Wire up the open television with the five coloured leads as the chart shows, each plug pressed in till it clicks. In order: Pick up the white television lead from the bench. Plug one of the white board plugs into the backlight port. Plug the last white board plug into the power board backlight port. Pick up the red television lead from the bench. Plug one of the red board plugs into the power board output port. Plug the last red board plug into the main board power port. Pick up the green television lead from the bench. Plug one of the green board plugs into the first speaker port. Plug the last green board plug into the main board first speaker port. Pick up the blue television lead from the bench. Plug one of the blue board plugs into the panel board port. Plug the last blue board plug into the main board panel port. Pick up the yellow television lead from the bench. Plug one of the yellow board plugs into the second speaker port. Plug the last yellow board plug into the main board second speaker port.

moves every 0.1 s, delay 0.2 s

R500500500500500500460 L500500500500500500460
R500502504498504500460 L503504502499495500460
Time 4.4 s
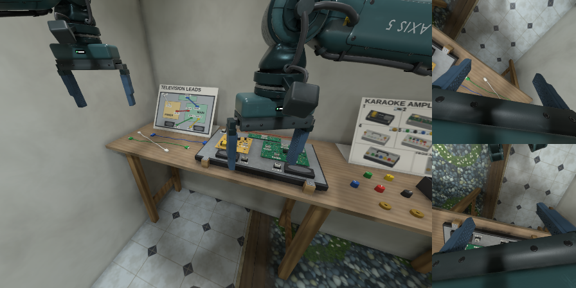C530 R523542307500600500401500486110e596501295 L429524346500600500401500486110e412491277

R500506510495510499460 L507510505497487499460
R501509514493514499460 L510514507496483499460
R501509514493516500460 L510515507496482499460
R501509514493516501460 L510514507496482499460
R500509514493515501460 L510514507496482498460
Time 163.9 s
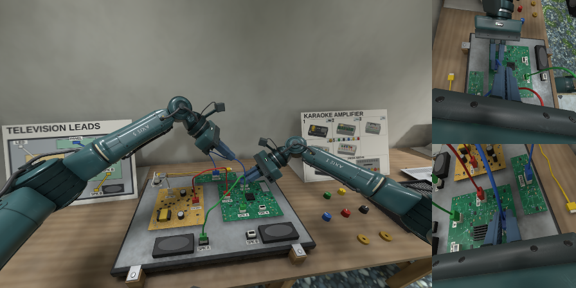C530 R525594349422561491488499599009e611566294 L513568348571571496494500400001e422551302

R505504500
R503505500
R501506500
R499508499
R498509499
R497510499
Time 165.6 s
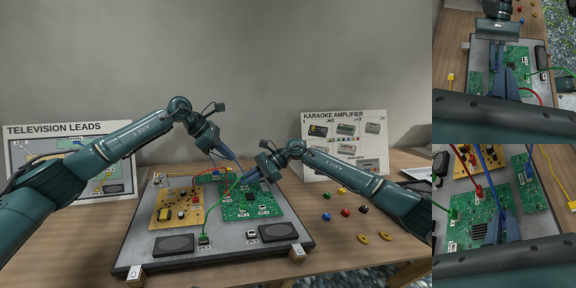C530 R525595350421560491488499599009e611567294 L514567348571571496495500400001e422551302

L500501502500500500500
R500515500
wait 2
R501509500
R501504500
R502501500
R503499501 L500500500
R504498501
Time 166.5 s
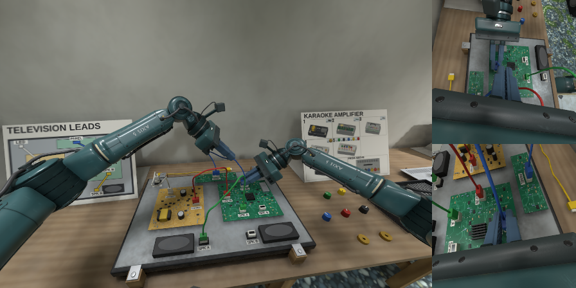C530 R525595349421561491488499599009e611567293 L514568348571571496495500400001e422550302

hold
hold
R502500500
R500501500500501499512 L500500500500500500527
R500502500
hold
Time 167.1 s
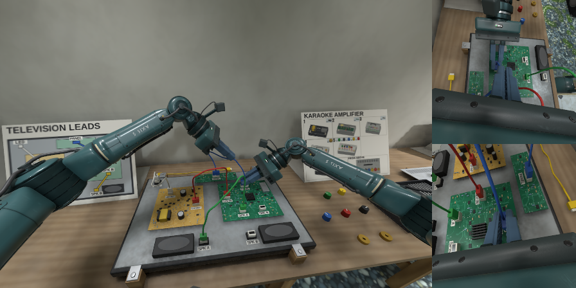C530 R525595349422561491488500599009e611567293 L513567348571571496495500400001e422550302

hold
R500500500
hold
hold
hold
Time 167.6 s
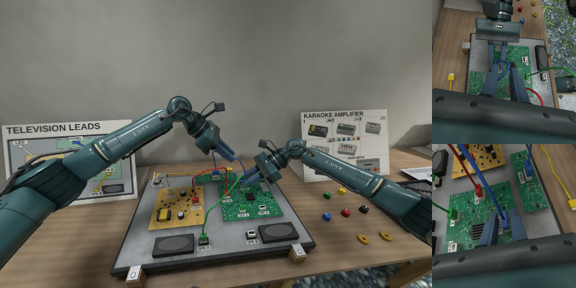C530 R525596349422562491488500599021e611567293 L513567348571571496495500400025e422550302

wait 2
R516487502500500500512 L493484500
R530474504 L485467501
R531466503 L483464502
R523463501 L483473505
R513460498499500499500 L482487510500498500500
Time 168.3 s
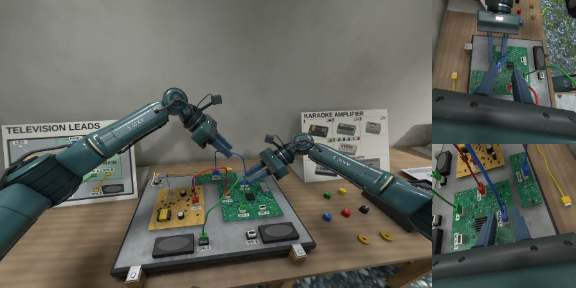C530 R532590350422562491488500599032e613564292 L510560348571570496495500400028e420547302

R503458494500501498500 L481500516500497500500
R495457489500501498500 L479515521500496500500
R490458487500501497500e500481505 L477526525500495500500
R487458486500501497500 L476532527500495500500
R487458485500501497500 L476533527500495500500
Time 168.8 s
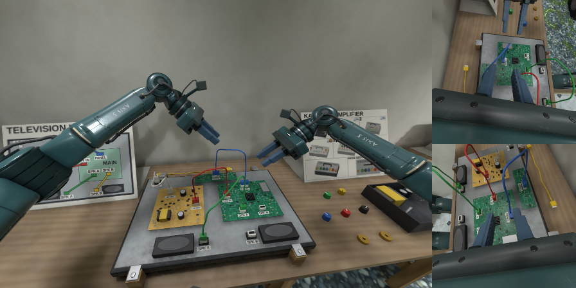C530 R537568348423564492490500599033e616556291 L500556355571570499499500400028e417544301

R487457484500501497500 L476534527500495500500
R487458485500501497500 L477533527501495500500
R487458485500501497500 L477533528501494501500
R488461486500501498500 L478530525500495501500
R493476491 L486519515500497500500
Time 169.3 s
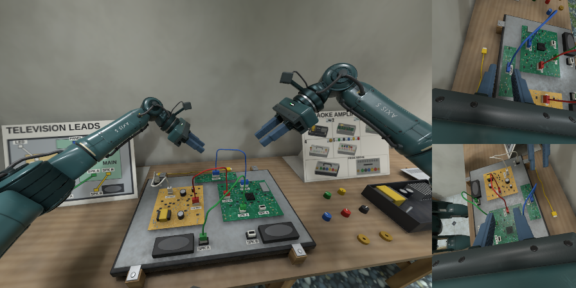C530 R530544339428569494492500600033e613546296 L486574370571570506508500400028e417551300

R498492498500500500500
R500500500
hold
hold
hold
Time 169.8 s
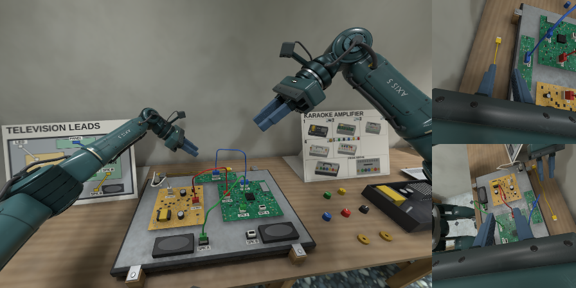C530 R527533335429570495493500600033e610541299 L480582377570571509513500401028e419554301

B502499497
B506495491
B510493487
B507495490
hold
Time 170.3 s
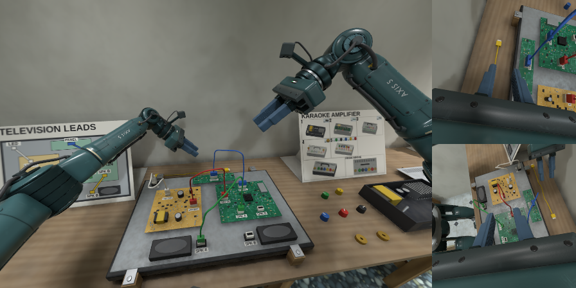C530 R527533335429570495493500600033e610541299 L480582377570571509513500401028e418554300

hold
hold
hold
hold
hold
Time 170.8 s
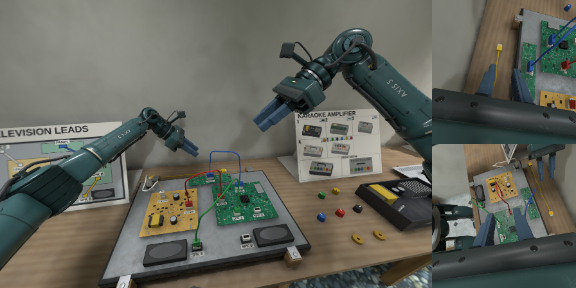C530 R527533335429570495493500600033e610541299 L480582377570571509513500401028e419554301

L492511502500499500500
L484523504500498500500
L484530504
L490528502500499500500
L496518501
hold
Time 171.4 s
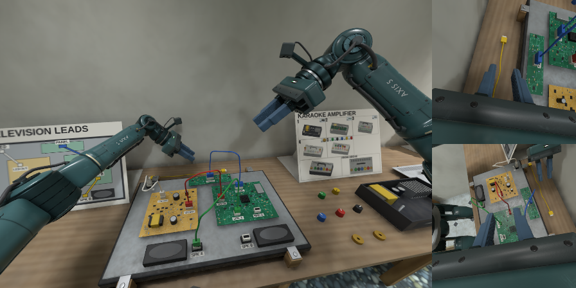C530 R527533335429570495493500600033e611541299 L475590378570571511515500401028e418557300

hold
L500500500
L500502500
L504514501
L509527501
L512532501
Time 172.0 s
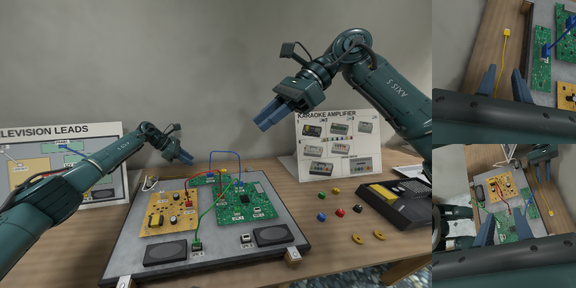C530 R527533335429570495493500600033e610541299 L474595378570571511515500401028e418559299

L511531502
L506523501
L502516500
L500510500
L500508500
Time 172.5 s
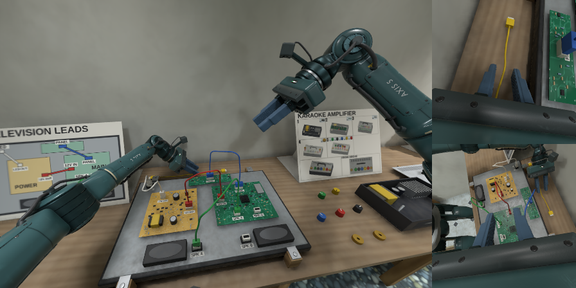C530 R527533335429570495493500600033e610541299 L478611379570571511515500401028e424565300

hold
hold
hold
L500503500
L500501500500500501472
hold
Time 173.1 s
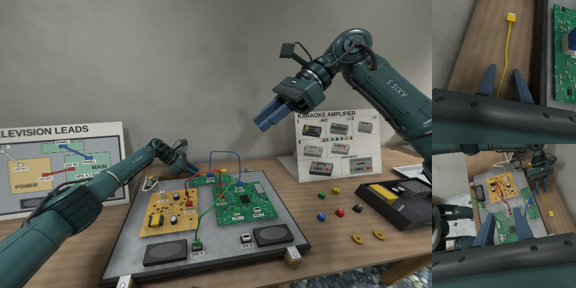C530 R527533335429570495493500600033e610541299 L479613379570570511515500401028e425566300

hold
hold
hold
hold
L500500501
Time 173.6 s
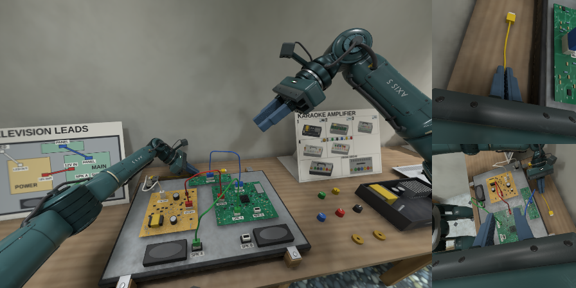C530 R527533335429570495493500600033e610541299 L479613379570571510515500401003e425566300

L500496501
L500491500
L500481499
L500472500
L500464500499499500500
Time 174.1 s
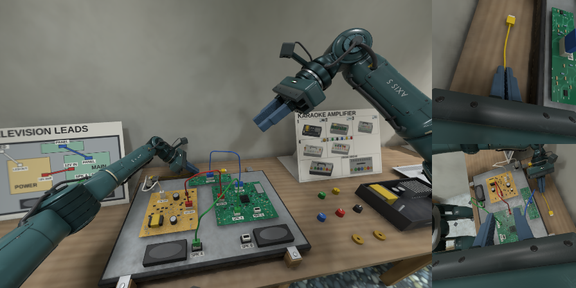C530 R527533335429570495493500600033e610541299 L479611379570571511515500401003e425565300

L500457499
L500453499500498500500
L500451500500497500500
L500451499500497499500
R500501500 L502451498500496499500
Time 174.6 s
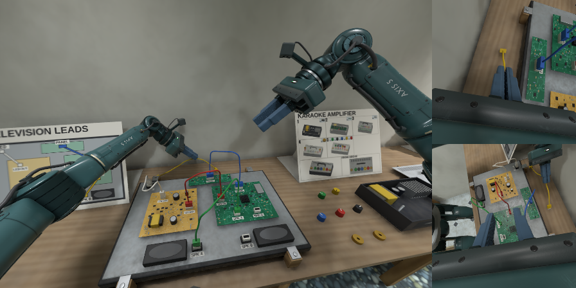C530 R527533335429570495493500600033e610541299 L478587379569571513518500402003e419557300

R499503500 L503452497500494500500
R499505501500501500500 L506453494500493500500
R498508501500502501500 L509454490500491500500
R497509501500502501500 L511455488500488500500
R497511500500502501500 L513456486500486500500
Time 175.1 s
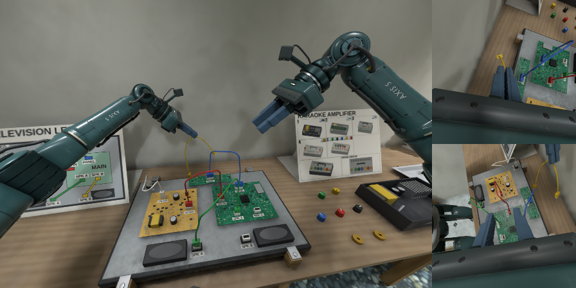C530 R527535335429570495494500600033e611541299 L481560377568571521529500404003e415545300

R497513501500502501500 L514457484499485500500
R497513502500503501500 L515457483499485499500
R497513501500503501500 L515457483500485500500
R497513501500502501500 L514457483500485500500
R497513501500502501500 L515457483500485500500
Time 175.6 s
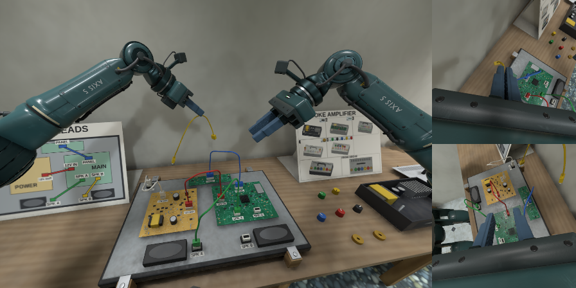C530 R525542336427569499499500600033e613544297 L488536369559571538555500416003e411532297

R496513501500503501500 L515458484500485500500
R497512501 L514461485499486500500
R498510501500502500500 L511467488500488500500
R498508501 L509474490500490500500
R498506501500501501500 L507481493500493500500
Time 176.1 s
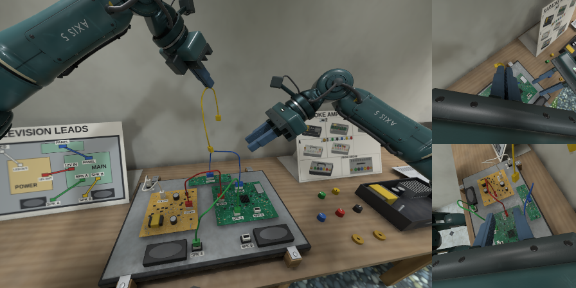C530 R523548336426568502503500600033e614548295 L496512360546571553576500435003e417514295

R499503501 L504488496500496500500
L502495498500498500500
L500499500
R500500500
hold
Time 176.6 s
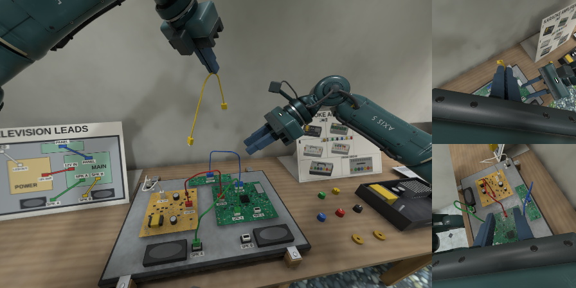C530 R522551337426567503504500600033e615549294 L499505357541571558582500442003e422506293

hold
hold
B499500500
B492497501
B480491502
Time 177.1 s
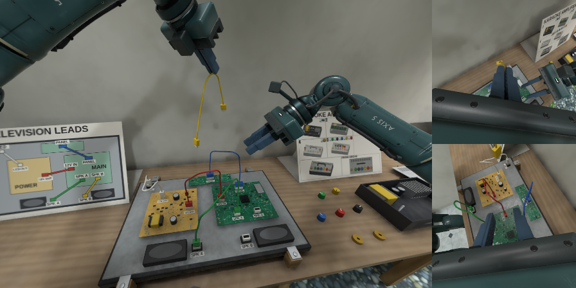C530 R522551337426567503504500600033e615549294 L499505357541571558582500442003e422506293

B467485503
B457481504
B450478504
B447477504
B448477505
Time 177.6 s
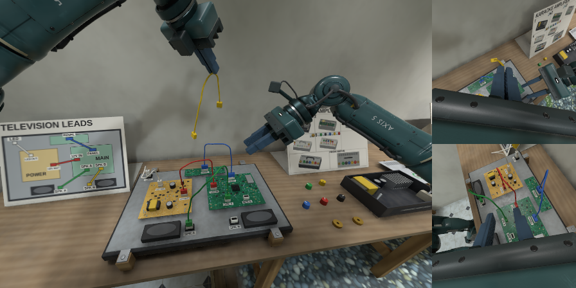C530 R522551337426567503504501600033e615549294 L498505357541571558582500442003e422506293

B453479505
B460482504
B470487502
B483493501
hold
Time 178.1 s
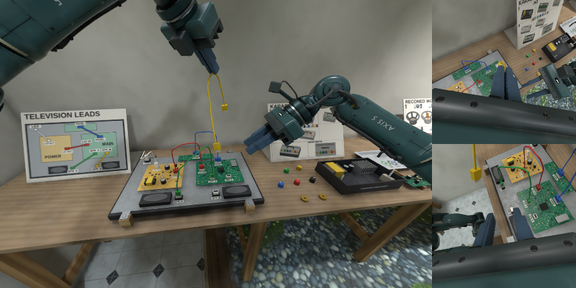C530 R522551337426567503504500600033e615549294 L499505357541571558582500442003e422506293

hold
R499501501
hold
hold
hold
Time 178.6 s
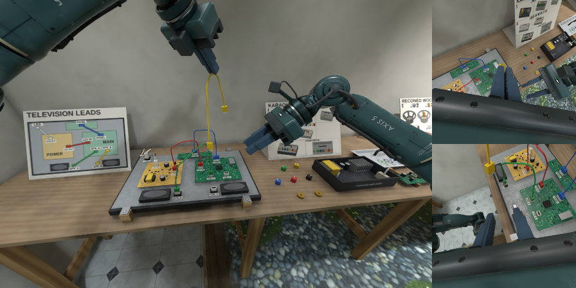C530 R522551337426567503504500600033e615549294 L498505357541571558582500442003e422506293

hold
R499502500 L500503499500499500500
R498504500 L501507499500498500500
R496508500500501500500 L502514499500497500500
R494512500500502501500 L502520498500495500500
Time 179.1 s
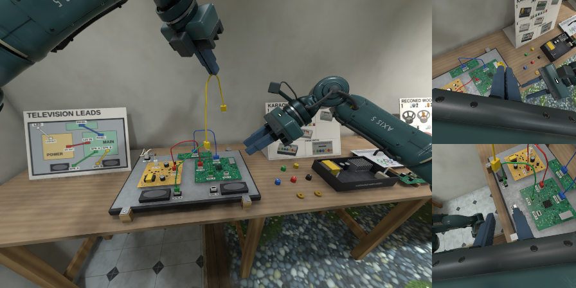C530 R522551337426567503504500600033e615549294 L499506357540571558582500443003e422506293

R492516500500502501500 L503526496500493500500
R490519500500502501500 L504532496500492500500
R488523500500503501500 L505537496499491500500
R487526500501503501500 L505540495499490500500
R489529499501503501500 L505538494500491500500
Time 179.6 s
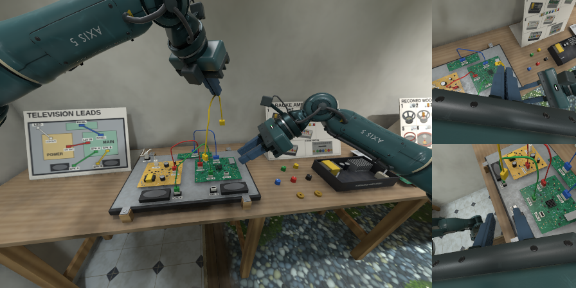C530 R518560337425566505508501600033e615552294 L500520356533571563589500454003e419510294

R490530500500503501500 L504534495500492500500
R492529500 L503526497500493500500
R494526500500501500500 L503520497500495500500
R496523499 L502514498500497500500
R497519499500501501500 L501508499500498500500
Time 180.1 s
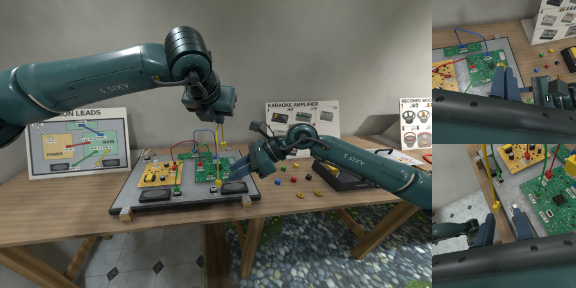C530 R512575337424565509512500599033e614558293 L503538353523570567595500468002e420514296

R499513500
R500509500
hold
R500501500 L500500500
hold
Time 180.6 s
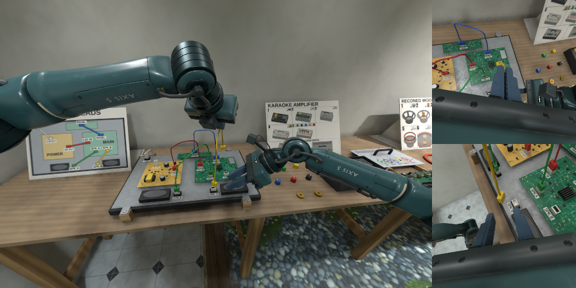C530 R511583337424564510514501599033e614562291 L503541353521570568596500471002e420515297

hold
hold
hold
R500500501 L500500501
hold
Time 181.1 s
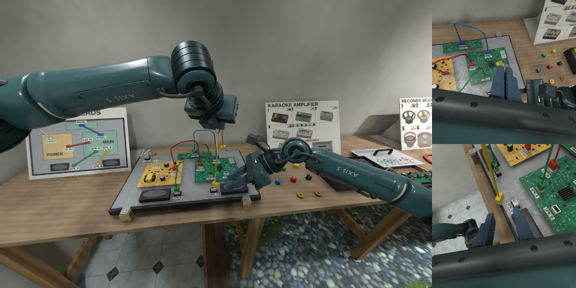C530 R511583337424564510514501599033e614562291 L503541353521570568596500471002e420515297

hold
hold
R492501501500506500500
R484502502499512501500
R481502501499514501500
R482503501499515501500
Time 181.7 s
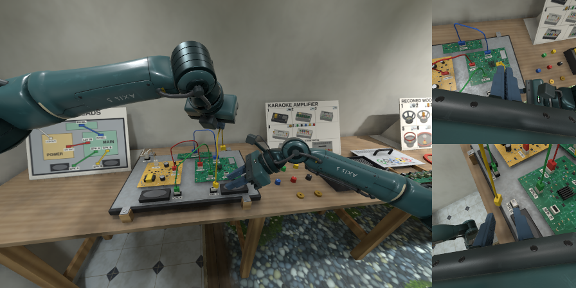C530 R510584337424564513517501598033e614562292 L503541353521570568596500471002e420516297

R482503501499515502500
R483502500499513502500e490504509
R490501500499508501500
hold
hold
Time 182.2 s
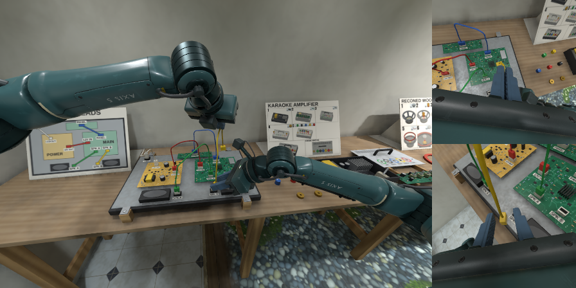C530 R499585338428562532543504590033e608564297 L503541353521570568596500471002e420516297

hold
hold
R502499501
R504498501500500500467
hold
hold
